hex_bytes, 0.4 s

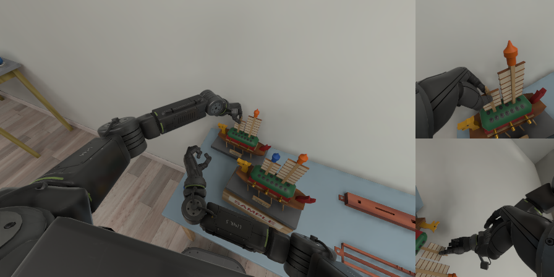R -13 492 332, 58 7 81, -78 -22 58, 10, tips 15 23 91, 15 56 92, 5 36 62, -9 34 55, -18 33 50. L 137 530 510, 42 90 -14, -47 8 -88, 0, tips 14 -33 103, 14 -46 105, 5 -38 53, -8 -36 47, -19 -36 43. Base. Head 15 52. Camera 714, 0 79 61, 100 0 0

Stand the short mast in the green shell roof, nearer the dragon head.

8017FF807800800800DE78008008008008008008008008008008008008008008008127FA7C4800800800FFC7EB86F84A7E579F85B800800800800800800800800800800800800800800
